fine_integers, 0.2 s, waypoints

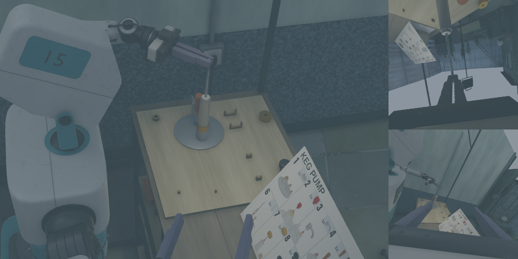R 318 -332 1323, 48 86 -13, 85 -43 31, 128. L 497 322 1184, 79 -61 -9, 61 79 0, 7. Base. Camera 72 -948 2212, 21 68 -70, 97 -25 6
31828,-33244,132291,-15902,-13053,-16809,12800,49655,32206,118435,5439,15923,-5022,666,0,0,0

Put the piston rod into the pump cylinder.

31827,-33242,132293,-15902,-13052,-16810,12800,49656,32212,115271,5443,15929,-5027,0,4,0,-1
